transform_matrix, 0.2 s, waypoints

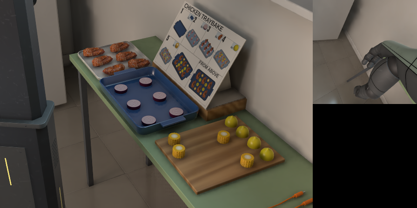R 519 291 960, 0 0 -100, 92 -39 0, 65, tips 19 14 148, 31 98 150, 8 98 150, -13 48 79. Base. Camera -1166 -494 1900, 83 5 -56, 7 -100 2
matrix: 0.388 0.922 0.000 0.519 0.922 -0.388 0.000 0.291 0.000 0.000 -1.000 0.960; gripper: 0.065; thumb: 0.019 0.014 0.148; index: 0.031 0.098 0.150; middle: 0.008 0.098 0.150; ring: -0.013 0.048 0.079
base: 0.000 0.000 0.000

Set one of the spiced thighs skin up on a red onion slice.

matrix: 0.388 0.922 -0.002 0.521 0.922 -0.388 0.002 0.289 0.001 -0.003 -1.000 0.960; index: 0.031 0.097 0.150; ring: -0.013 0.048 0.080
base: 0.000 0.000 -0.059
